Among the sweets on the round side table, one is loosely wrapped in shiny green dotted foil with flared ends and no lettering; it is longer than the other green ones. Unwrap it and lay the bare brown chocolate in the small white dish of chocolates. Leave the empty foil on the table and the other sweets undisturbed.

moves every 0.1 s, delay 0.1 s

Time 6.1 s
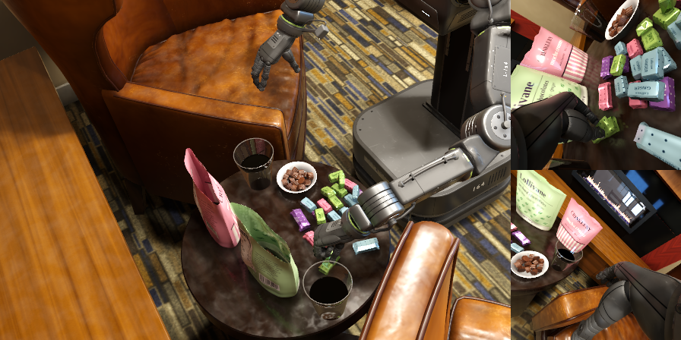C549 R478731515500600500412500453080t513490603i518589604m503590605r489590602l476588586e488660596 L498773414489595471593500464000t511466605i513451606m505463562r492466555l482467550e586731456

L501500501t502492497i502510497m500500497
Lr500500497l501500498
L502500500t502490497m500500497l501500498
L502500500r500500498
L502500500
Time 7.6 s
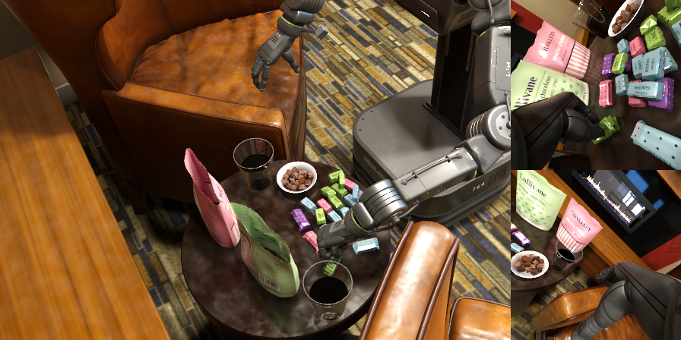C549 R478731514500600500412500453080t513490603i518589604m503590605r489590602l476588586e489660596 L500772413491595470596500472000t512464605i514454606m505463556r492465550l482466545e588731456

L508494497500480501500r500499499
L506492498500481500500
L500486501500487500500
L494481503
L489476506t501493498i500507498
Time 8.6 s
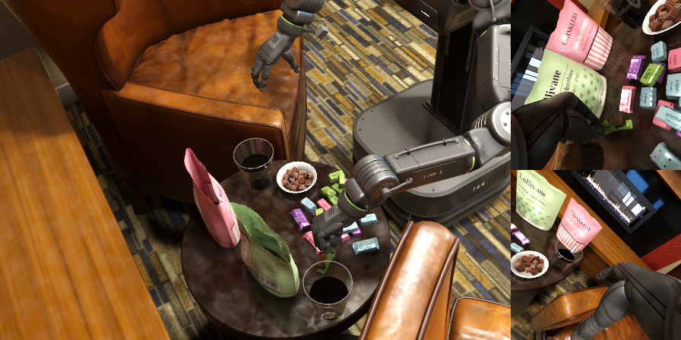C549 R478731515500600500412500453080t513490603i518589604m503590605r489590602l476588586e488660597 L498762414499595469600500498000t512465605i514454606m505463557r492465550l482466546e590728454

hold
hold
L507510498t502490497i502510497
L513521494t502485494i502514494m500500498r500499499l500500499
L519529490r500499498l500499498
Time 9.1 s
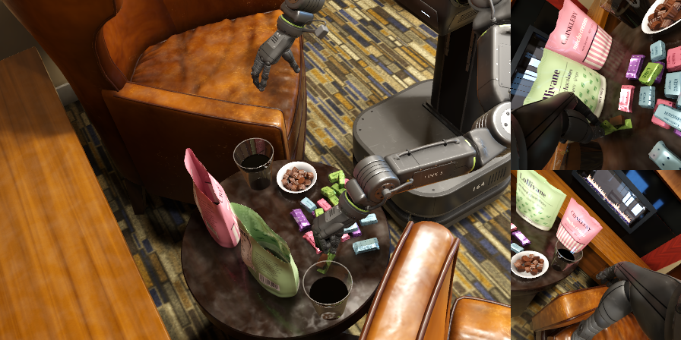C549 R478731515500600500412500453080t513490603i518589604m503590605r489590602l476588586e489660596 L499764413499595469600500498000t512465605i514454606m505463557r492466550l482466546e590728454

L520529489i503514494l500500499
L515520492t502493497i501507497m500500501r500501501l501500500
Lt501507500i499495500m500501503r500500502l500500501
Lt500517500i497486500m500501506r500501505l501502503
Lt501518500i499484500m500500505l501502503
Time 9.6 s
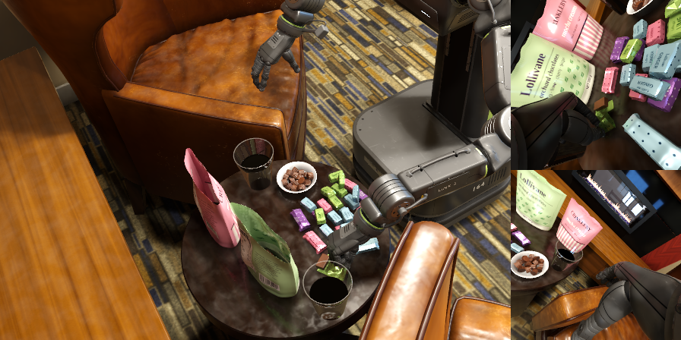C549 R478731515500600500412500453080t513490603i518589604m503590605r489590602l476588586e489660597 L505773410499595469600500498000t512467604i514453605m505464558r492465550l482466545e595730454

Lt500512500i499489500m500499504r500501504l500501503
Li500496500
Lm500500501l500500501
Ll500500501
Ll500500501
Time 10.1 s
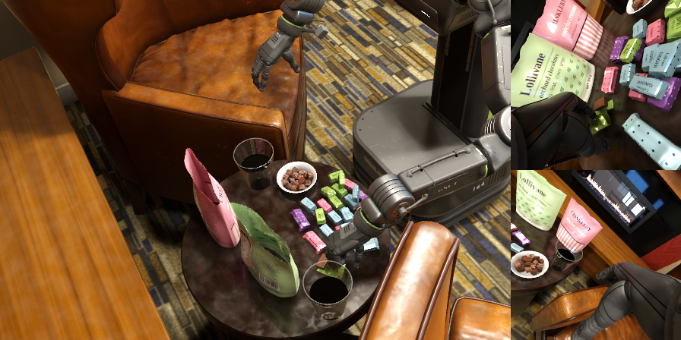C549 R478731515500600500412500453080t513490603i518589604m503590605r489590602l476588586e488660597 L505773410499595469600500498019t513483605i513439605m505463563r492466555l482467549e595730454

hold
hold
L500493501500506502500
L500487501500512505500
L498483502500517507500
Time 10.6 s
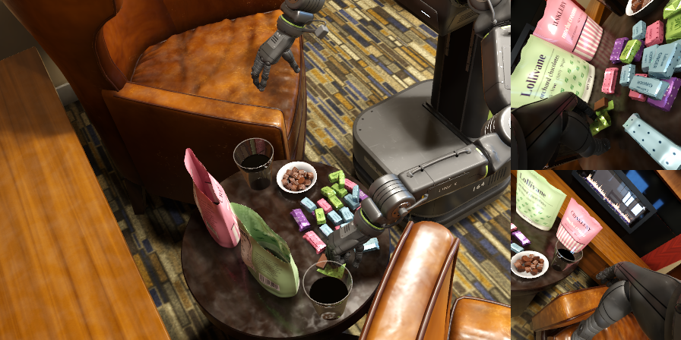C549 R478731515500600500412500453080t513490603i518589604m503590605r489590602l476588586e488660597 L505772410497595469600501494019t513483605i513439605m505464563r492466555l482467550e595730454

L496482503501518508500
L491483505501519508500
L486483507501518508500
L480485510500518508500
L478486511500517507500
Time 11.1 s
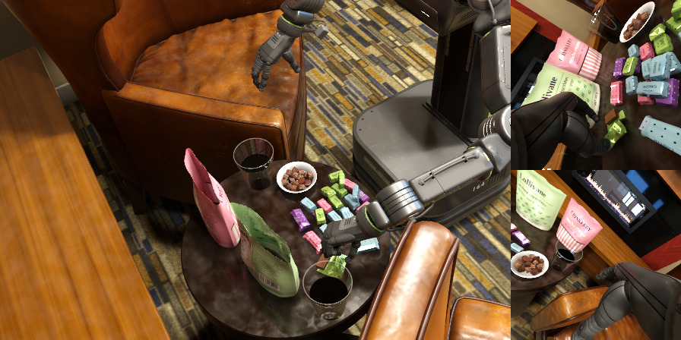C549 R478731515500600500412500453080t513490603i518589604m503590605r489590602l476588586e489660597 L501765411479594473594512469019t513483605i513439605m505464563r492466555l482467550e594729454

L483490509500513505500
hold
hold
hold
hold
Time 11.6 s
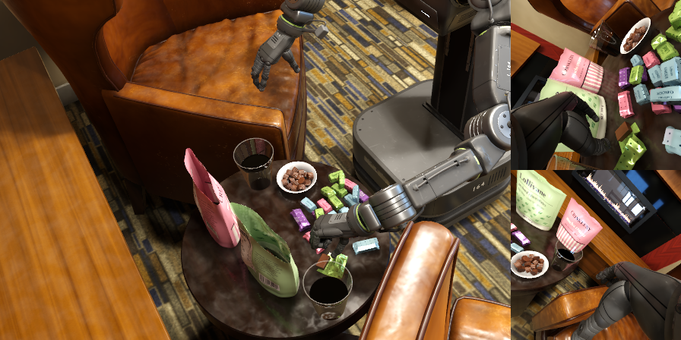C549 R478731515500600500412500453080t513490603i518589604m503590605r489590602l476588586e489660596 L496762413470593477588517456019t513483605i513439605m505464563r492466555l482467550e587729455

L498511503507498497500
L496522504513497494500
L496531504514497493500
L497532504510498495500
L499522503505499497500
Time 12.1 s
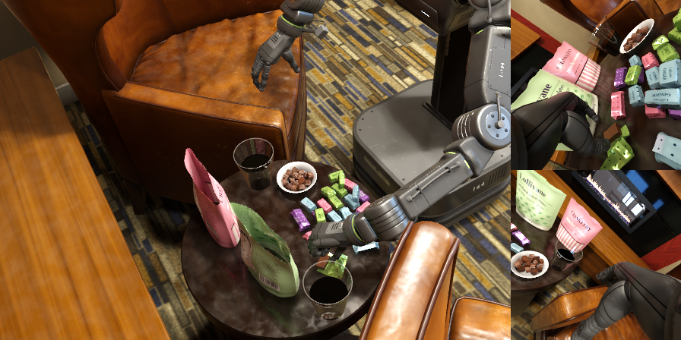C549 R478731515500600500412500453080t513490603i518589604m503590605r489590602l476588586e489660597 L494770414476596488590518461019t513483605i513439605m505464563r492466555l482467550e582730457

L501512502
hold
L501501501t500497500i500503500
Lt501495500i500505500
Li500505500
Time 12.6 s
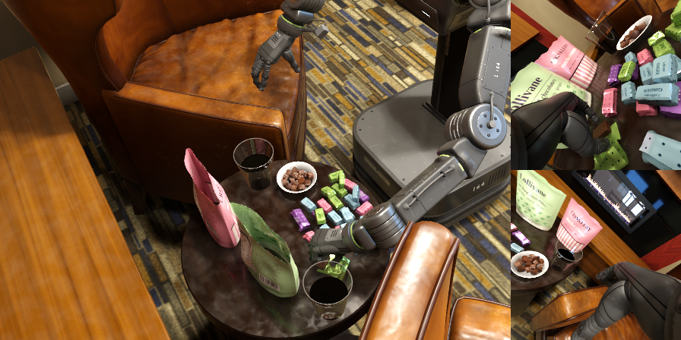C549 R478731515500600500412500453080t513490603i518589604m503590605r489590602l476588586e489660596 L495774415478597491591517462017t512481604i513440606m505464563r492466555l482467550e578730458

Lt501495500i500506500
Lt501495500i500506500
Li500506500
Lt500495500
Lt501495499i501506498m500500499
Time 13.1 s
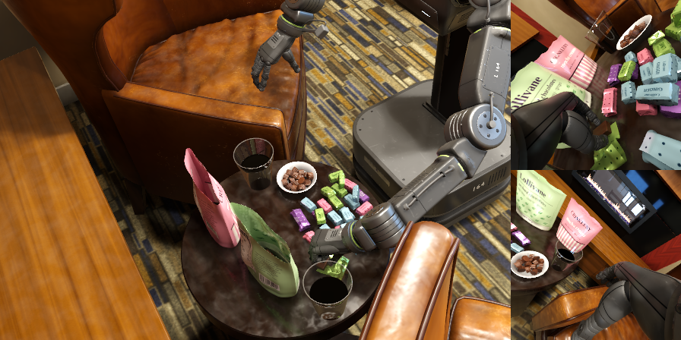C549 R478731515500600500412500453080t513490603i518589604m503590605r489590602l476588586e489660596 L495774415478597491591517462009t512477605i513447606m505464563r492466555l482467550e578730458

Lt501490498i502511497m500500497r500500498l500499498
Ll501500498
Lm500500497r500500497l501500498
Lm500500497l501500498
Lt501489497r500500498
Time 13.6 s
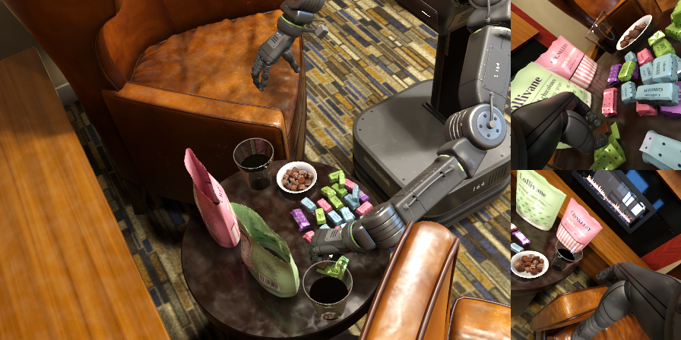C549 R478731515500600500412500453080t513490603i518589604m503590605r489590602l476588586e489660596 L495774415478597491591517462008t512477605i514449606m505463559r492466553l483467547e578730458

Lm500500497r500500498l500500498
hold
Li501510497m500500498r500500498l500499498
L500500501
hold
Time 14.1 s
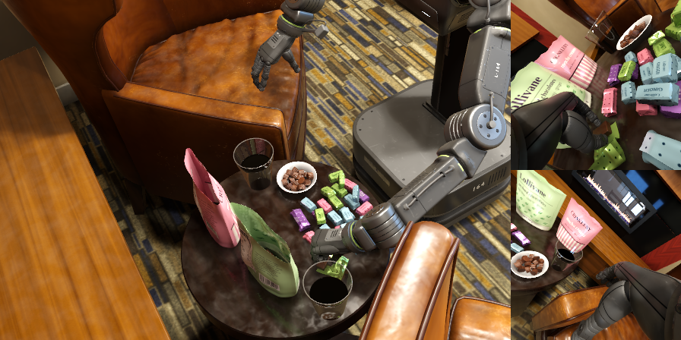C549 R478731515500600500412500453080t513490603i518589604m503590605r489590602l476588586e489660596 L495774415478597491591517462008t512476605i513449606m505463555r492467550l482466545e578730458

Lm500499499r499499499
L500488501500501501500
L500468502500503501500
L499452507500505501500t501491498i501509497r500499499
L498450517500507500500r500499500
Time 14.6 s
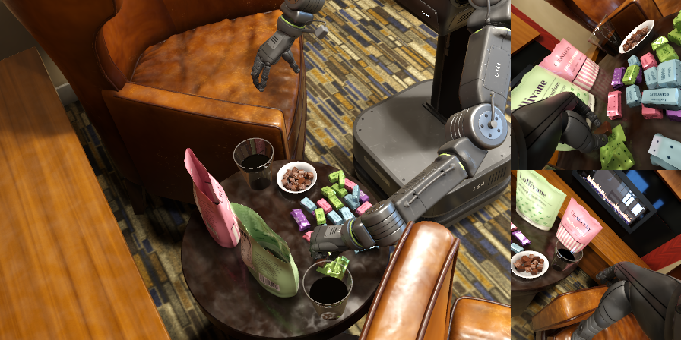C549 R478731514500600500412500453080t513490603i518589604m503590605r489590602l476588586e489660596 L494769415477597491590518460002t512472604i514453605m505462554r491466549l482466544e578729458

L495461532500507500500r500499500e510493494
L492474546500507500500t500503501i499496502m500501508r500501507l500501506e513500496
L489485558500507500500t500500501i500499502
L489491564500507500500t500499501
L488494567501507500500t500497501i501504500
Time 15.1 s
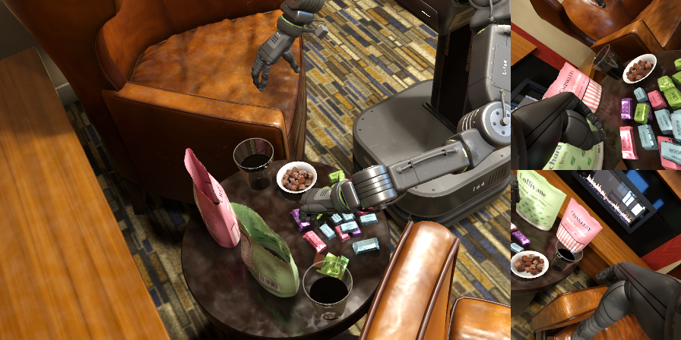C549 R478731515500600500412500453080t513490603i518589604m503590605r489590602l476588586e488660596 L491756430476597493586517451000t513469604i514455605m505463561r492466555l482467549e583727455

L488495567501507500500t500496501i500503500
L490496553t500496500
L494498532t500496499i500504499
L498499514t501494498i501505498m500500499r500500499l500500499
Li501505498m500500497r500500498l500500498
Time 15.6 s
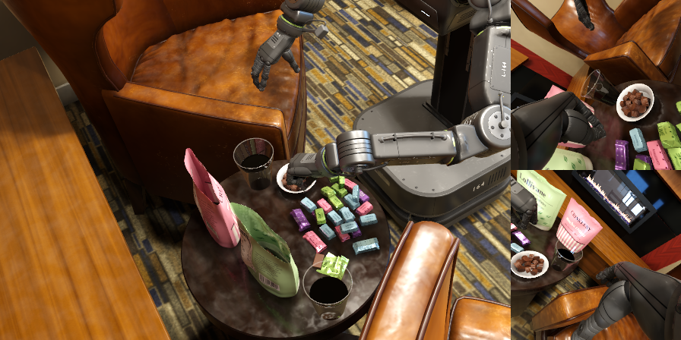C549 R478731515500600500412500453080t513490603i518589604m503590605r489590602l476588586e488660596 L486754451476597494582517446000t513467605i514457605m505463562r492466555l482467550e585731456

Lt500494498r500500497
Lm500500497l500500498
L501501493498498500500t500496499i500504499
L504504476495495499500t500504500i499496501m500500501r500500501l501500500
L506508460492492498500t500513500i499486501m500500503r500500502l500500501
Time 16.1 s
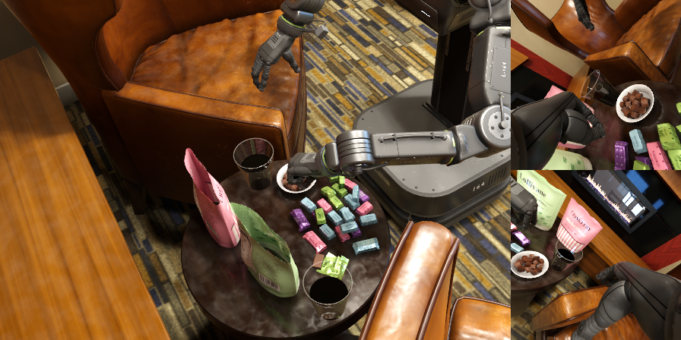C549 R478731515500600500412500453080t513490603i518589604m503590605r489590602l476588586e489660596 L486755451476597494583517446000t512466605i514456606m505463558r492466552l482467547e585731456

L508510451491491497500t500516500i498481500m500500504l500501502
L508511448490490497500i499486499r500500502l500500501
L508511447489490497500l500500501
L508511446489489497500l500500501
L508511446489489497500
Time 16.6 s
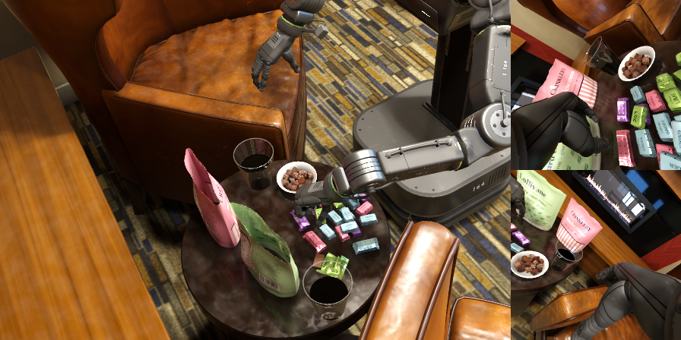C549 R478731515500600500412500453080t513490603i518589604m503590605r489590602l476588586e489660596 L490759429482596479590507456019t512482605i512439606m505463562r492466555l482467549e585729455

L507509454490491497500
L505506472493494498500
L502502488
hold
hold
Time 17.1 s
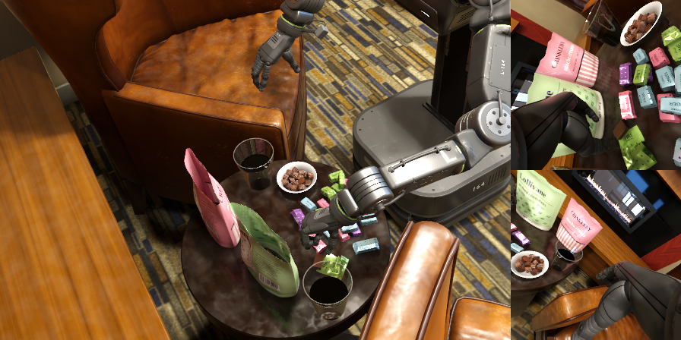C549 R478731515500600500412500453080t513490603i518589604m503590605r489590602l476588586e488660596 L492763415488594468594500465019t512483605i512439606m505463562r492466555l482467550e582727455

hold
L500513502500499500500
L499526504
L499534504
L499531503
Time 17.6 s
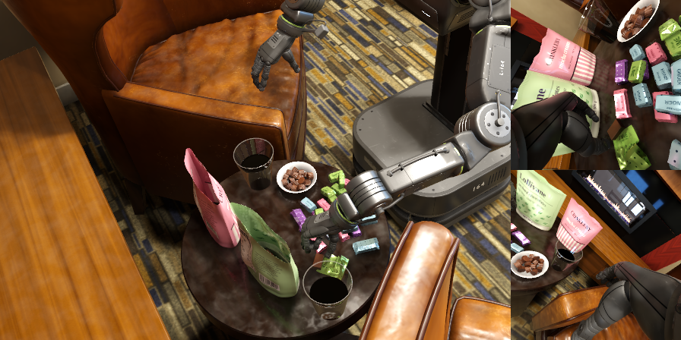C549 R478731515500600500412500453080t513490603i518589604m503590605r489590602l476588586e488660596 L492768415488594468594500466019t512483605i512439606m505463562r492466555l482467550e582728456

L500521502
L500510502
hold
Lt500496500i500504500
Lt500494500i500506500
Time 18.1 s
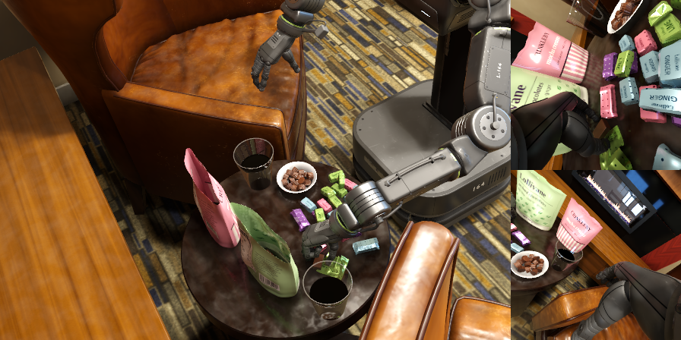C549 R478731515500600500412500453080t513490603i518589604m503590605r489590602l476588586e489660596 L492775415488594468594500466019t512482605i512439606m505463562r492466555l482467550e581732458

Lt500494500i500506500
Lt500495500i500506500
Lt500495500i500506500
Lt500495500i501506500
Lt501495499i501506499
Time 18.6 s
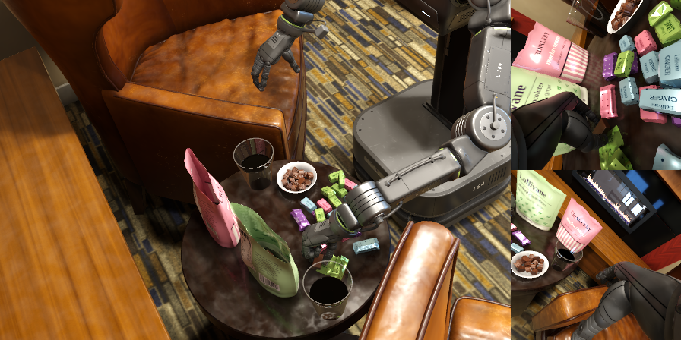C549 R478731515500600500412500453080t513490603i518589604m503590605r489590602l476588586e489660596 L492775416488594468594500466008t512475605i513446606m505463562r492466555l482467550e581732458

Lt501491497i502510497m500500498r500500498l501500499
Lt501490497i502511496m500500497l501500498
Lr500500497
Lt501490497m500500497l501500498
Lr500500498l501500498
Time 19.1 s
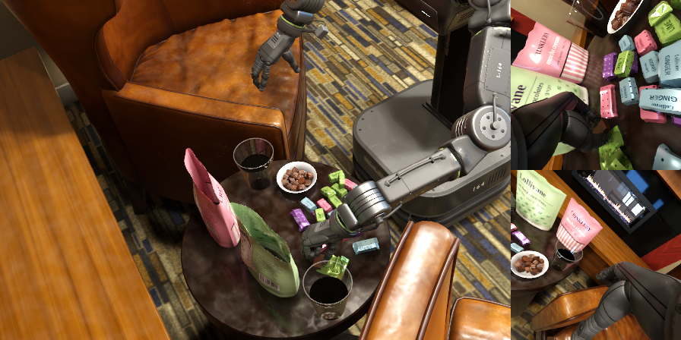C549 R478731515500600500412500453080t513490603i518589604m503590605r489590602l476588586e488660596 L492775416488594468594500466007t512475605i513448606m505463560r492466553l482467548e581732458

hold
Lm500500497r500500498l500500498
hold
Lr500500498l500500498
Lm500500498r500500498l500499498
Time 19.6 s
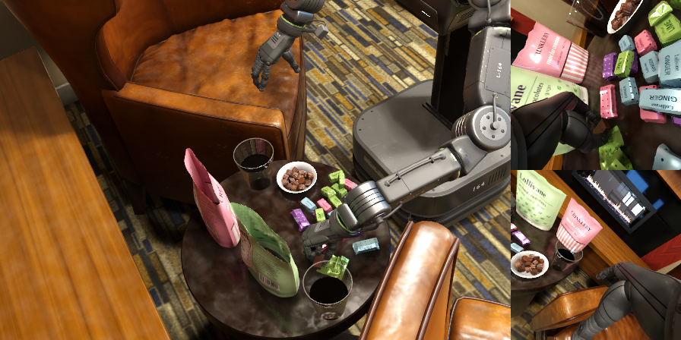C549 R478731515500600500412500453080t513490603i518589604m503590605r489590602l476588586e489660596 L492775416488594468594500466007t512475605i513448606m505463556r492467550l482467545e581732458

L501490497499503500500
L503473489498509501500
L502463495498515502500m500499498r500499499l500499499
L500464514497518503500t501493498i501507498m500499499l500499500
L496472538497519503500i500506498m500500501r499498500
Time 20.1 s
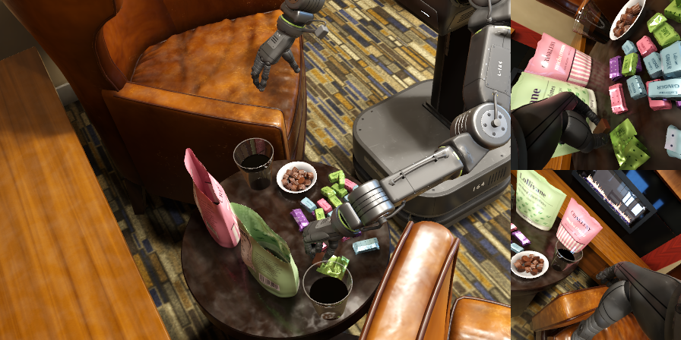C549 R478731514500600500412500453080t513490603i518589604m503590605r489590602l476588586e489660596 L492767414484593468590500456007t512475605i513448606m506462553r492466548l482466543e580729457

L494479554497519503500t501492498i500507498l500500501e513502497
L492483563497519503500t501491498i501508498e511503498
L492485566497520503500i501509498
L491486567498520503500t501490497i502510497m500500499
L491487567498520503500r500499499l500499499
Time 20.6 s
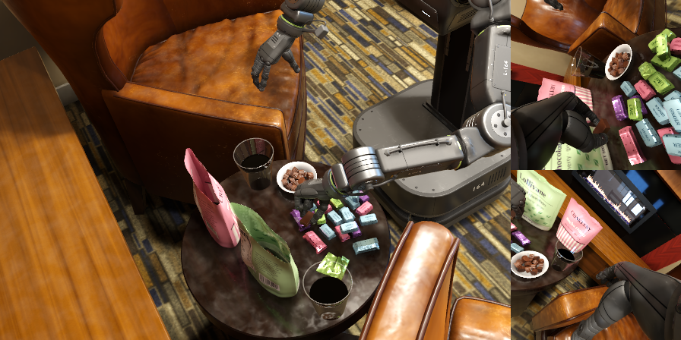C549 R478731515500600500412500453080t513490603i518589604m503590605r489590602l476588586e488660596 L488759436471590469574501433007t513475605i513448606m506463554r491465548l482466544e586729455

L491492566498519503500
L492501564498519503500
L492512562498520503500
L492523560498520503500
L494524549498516502500
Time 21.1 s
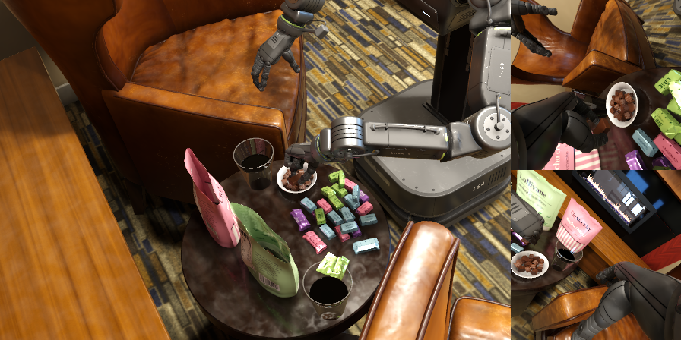C549 R478731515500600500412500453080t513490603i518589604m503590605r489590602l476588586e488660596 L484759462459588475553500415007t513475604i514448606m506463553r491464548l481465543e584733457

L497516531499510501500t501493499i501507498
L499507514t501495499i500505499m500500501r500501501l501501501
Lm500500502r500501502l501501502
Lm500500503
Lr500501502l500501502
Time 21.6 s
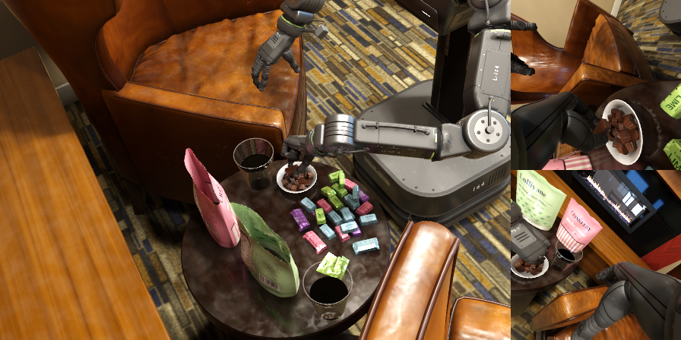C549 R478731515500600500412500453080t513490603i518589604m503590605r489590602l476588586e488660596 L482764472455587479542500409008t513475605i513447606m506463555r491465549l482466544e582737460

L500500501t500493498i501508497
L500504501500500501500t501488497i502512496
L500509501t501485496i502514495m500500498r500499498l500499499
L501512501l501499498
L501513501499500501500t501489497i502511497r500500499
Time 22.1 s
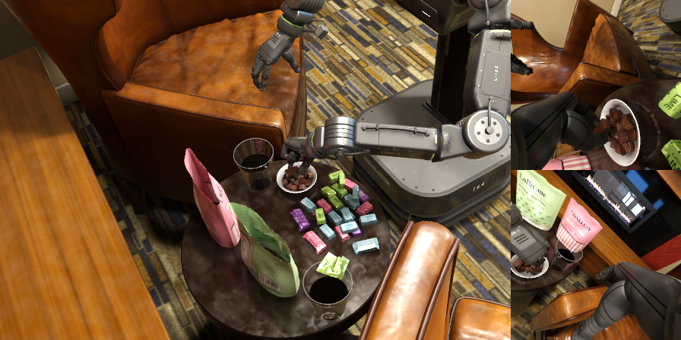C549 R478731515500600500412500453080t513490603i518589604m503590605r489590602l476588586e488660596 L482766472455587479542500409007t513474605i513448605m506463555r491465550l482466545e582737461

L501509501t500497499i500504499m500500501r500501501l500501501
Lt500501500i500499500
Lt500502500i500499500
Lt500502500i500498500m500500501
Lt500502500i500498500
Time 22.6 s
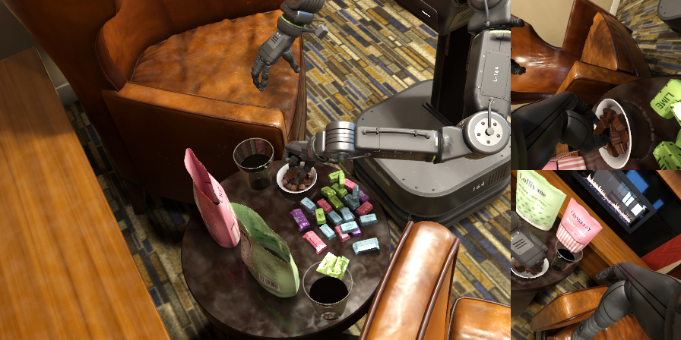C549 R478731515500600500412500453080t513490603i518589604m503590605r489590602l476588586e488660596 L482769472454586479542500409010t513477605i513446606m506463556r492466550l482467546e583739461

Lt500505500i500494500m500500501r500500501l500500501
Lt500504500m500500502r500500503
Lm500499503l500500502
Lm499501504r500500503l500500502
Lm499501504l501500501
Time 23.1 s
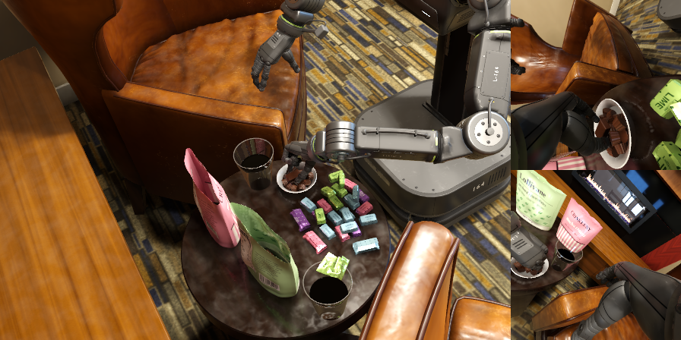C549 R478731515500600500412500453080t513490603i518589604m503590605r489590602l476588586e488660596 L482769472454586479542500409018t512481605i513440606m506462559r492466553l481467547e583739461

Lr500500502l501500501
Ll501500501
Ll500500501
Ll500500501
hold
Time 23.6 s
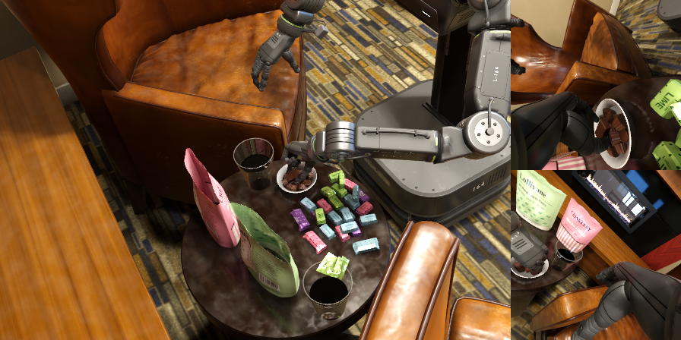C549 R478731515500600500412500453080t513490603i518589604m503590605r489590602l476588586e488660596 L482769472454586479542500409017t512481605i513440606m505464562r492466555l482467549e583739461

hold
L500486501
L501472501t500501500i500499500
L504456502t500507500i500493500
L508447504t500510500i500491500
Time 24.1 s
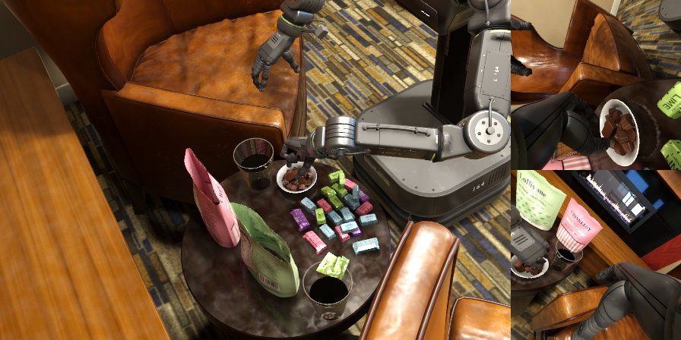C549 R478731515500600500412500453080t513490603i518589604m503590605r489590602l476588586e488660596 L482764472454586478542500409019t512482605i513439606m505464562r492466555l482467549e582738461

L512441506
L513441507
L510457505
L506476503
hold
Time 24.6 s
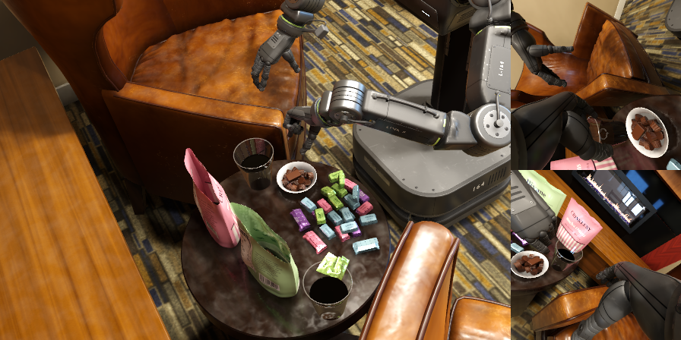C549 R478731515500600500412500453080t513490603i518589604m503590605r489590602l476588586e488660596 L486743474454586478542500409032t512491605i513431606m505464562r492466555l482467549e583730457

hold
hold
hold
hold
hold
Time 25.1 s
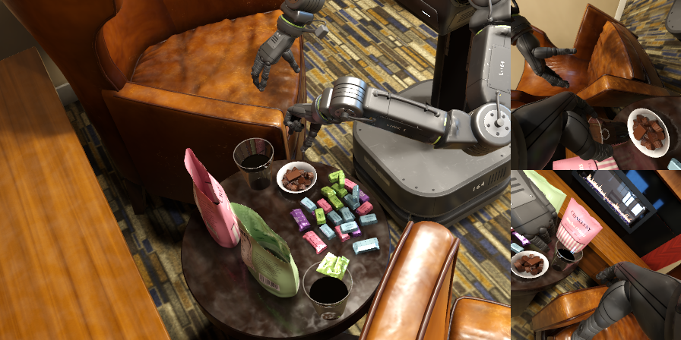C549 R478731515500600500412500453080t513490603i518589604m503590605r489590602l476588586e488660596 L486742474454586479542500409032t512491605i513431606m505464562r492466555l482467549e582729456

hold
hold
hold
hold
hold
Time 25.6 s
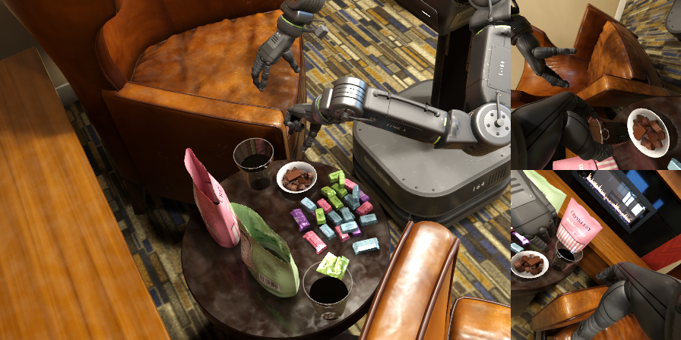C549 R478731515500600500412500453080t513490603i518589604m503590605r489590602l476588586e488660596 L486742474454586479542500409032t512491605i513431606m505464562r492466555l482467549e582729456

hold
hold
hold
hold
hold
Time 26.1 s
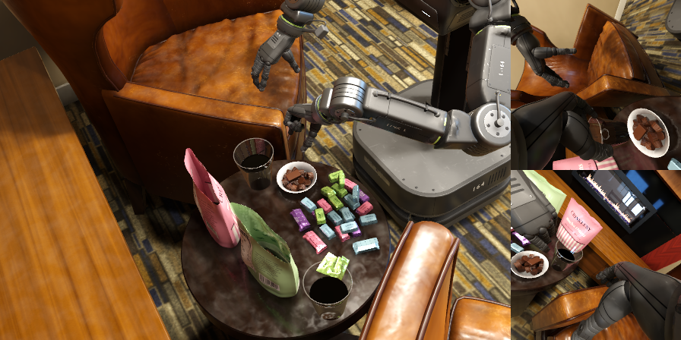C549 R478731515500600500412500453080t513490603i518589604m503590605r489590602l476588586e488660596 L486742474454586479542500409032t512491605i513431606m505464562r492466555l482467549e582729456

done
